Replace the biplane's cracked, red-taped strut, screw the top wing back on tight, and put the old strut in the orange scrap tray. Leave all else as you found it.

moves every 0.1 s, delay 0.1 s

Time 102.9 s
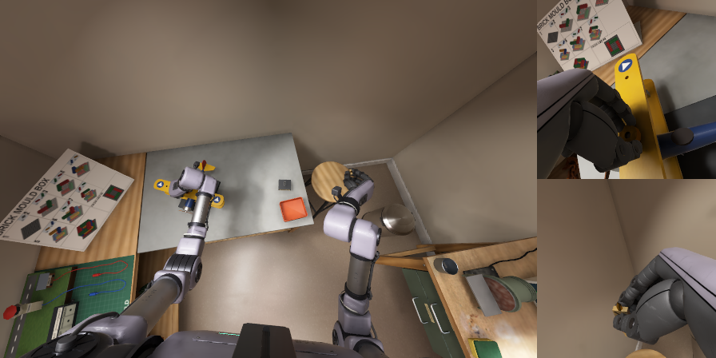C569 R569643314500555583597480514001t515537624i521552625m505553625r489545620l472549610e554652193 L399705318501600499597499477018t516469624i522437624m505436625r488459558l473462553e431651229

L499500499501559500500m500508497r500499499l500499499
L499500499501559500500
L499500499501559500500
L499500499501558500500t500482494r500499499l500499499
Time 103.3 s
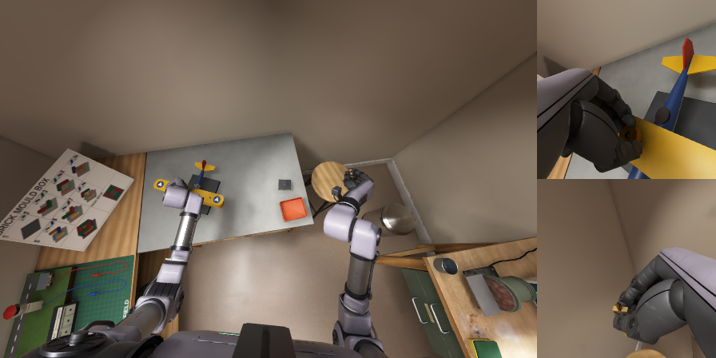C569 R569643314500555583597480514001t515537624i521552625m505553625r489545620l472549610e554652193 L400706318500600499545499411018t516470624i522437624m505436625r488458557l472461552e415649214

L498500499501557499500
L498500500500557499500
L498500500500556499500
L498500501500557499500
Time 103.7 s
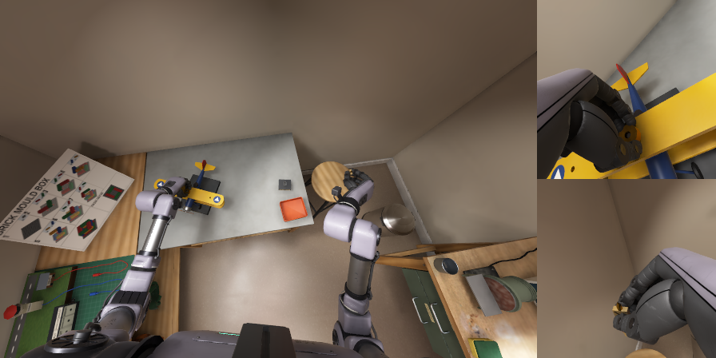C569 R569643314500555583597480514001t515537624i521552625m505553625r489545620l472549610e554652193 L400706317499600499464499407018t516470624i522437624m505436625r488457556l472460551e396641218

L498500501500557499500
L498500501500558499500
L498500502500558499500
L499500502500558499500
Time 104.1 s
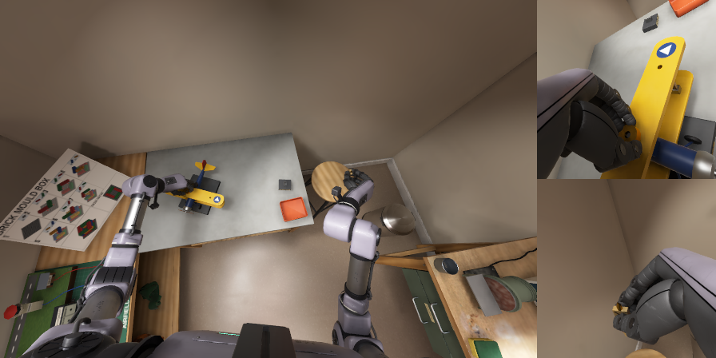C569 R569643314500555583597480514001t515537624i521552625m505553625r489545620l472549610e554652193 L399706317499600500406499465018t516469624i522437624m505436625r488457556l472460551e395636239

L500500502499554499500
L500500502499547500500
L501499502499538500500
L502499501499527500500
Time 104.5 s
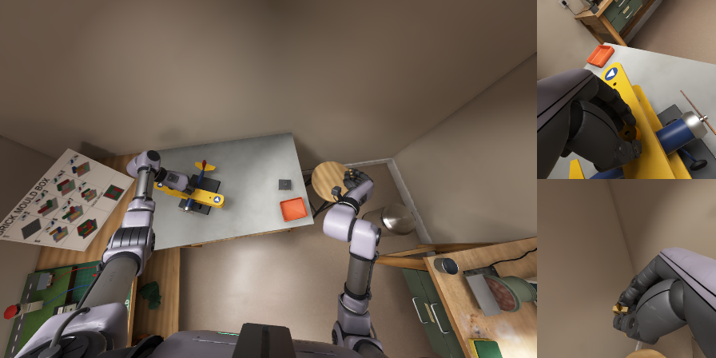C569 R569643314500555583597480514001t515537624i521552625m505553625r489545620l472549610e554652193 L399706317500600501408500539018t516469623i522436624m505436625r488457556l472460551e407630262

L502499501499516500500
L502500501499507500500
hold
hold
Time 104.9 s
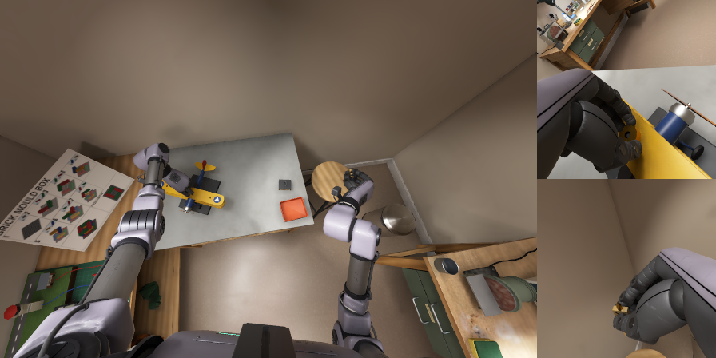C569 R569643314500555583597480514001t515537624i521552625m505553625r489545620l472549610e554652193 L398706317500600500417500557018t516469624i522437624m505436625r488457556l472460551e411628268

L502500501500499500500t500486496i500506499m500507498
Lt500494499i500502500m500503499
L501500501500498500500t500501500i500500499m500499500
L501500501500497500500i500499500
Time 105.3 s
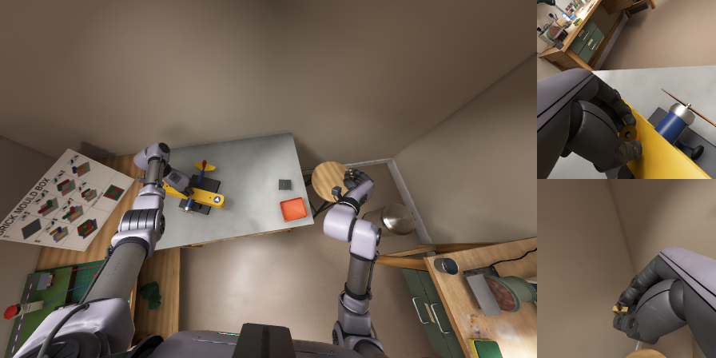C569 R569643314500555583597480514001t515537624i521552625m505553625r489545620l472549610e554652193 L399706317500600500417500556019t516470624i522436625m505435625r488457556l472460551e411628267

L501500500500491500500i500499500m500499500
L501500500500482500500t500500499i500499500m500499500
L500501500501466500500t500501500i500498500m500498500
L500501500501452500500t500506500i501495500m500495500r500501502l500501502
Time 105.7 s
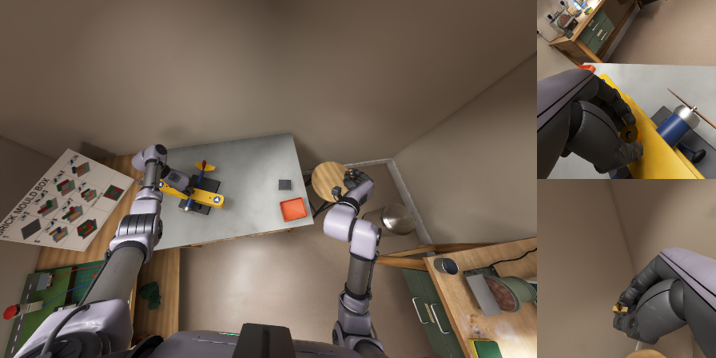C569 R569643314500555583597480514001t515537624i521552625m505553625r489545620l472549610e554652193 L399706318499600500407499538022t516472624i522435625m505434625r488457556l472460551e405632258

L500500499500445499500t499506500i501494500m500495500r500501505l500501504
L501499500501443499500t499505500i501494500r500503506l500501504
L502499500501444499500i500498500r500502506l500501505
L502500500501445499500t500501501i500500501r500501505l500501504
